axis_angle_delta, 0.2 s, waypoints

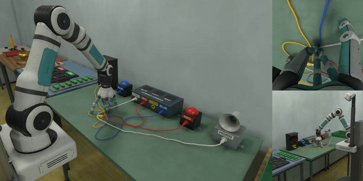R 504 158 21, 0 0 -100, 0 -100 0, 1, tips 0 -10 150, 90 -29 145, 6 5 151, -6 5 151, -90 -29 145. Base. Camera -67 -647 582, 65 64 -41, 70 -71 2

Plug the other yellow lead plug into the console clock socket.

position: -0.1 0.0 0.1; gripper: 0.0; thumb: 0.0 1.7 -0.9; index: 0.0 0.0 0.0; middle: -1.0 -1.0 -0.7; ring: 1.0 -1.1 -0.7; little: 0.1 0.0 0.1
base: 0.0 0.0 0.0
